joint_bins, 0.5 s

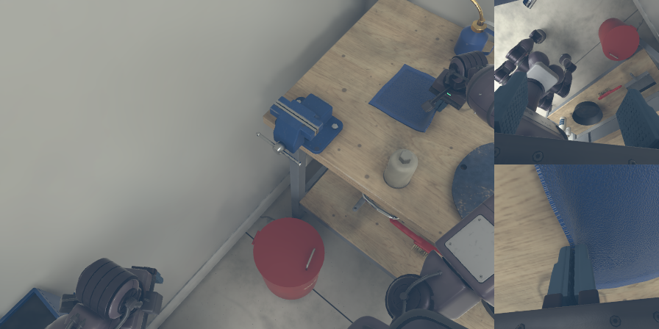R joints 94 133 -88 83 -55 66 -123, 481 -774 943, 11 0 -99, 99 0 11, 3. L joints 152 69 -65 102 -56 114 -67, 608 130 1219, -1 0 -100, 58 -82 0, 94. Torso joints 71. Camera 320 45 2023, 37 -27 -89, -74 -67 -11

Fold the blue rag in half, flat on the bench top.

122 110 144 111 122 140 137 0 128 128 128 128 128 128 128 255 128
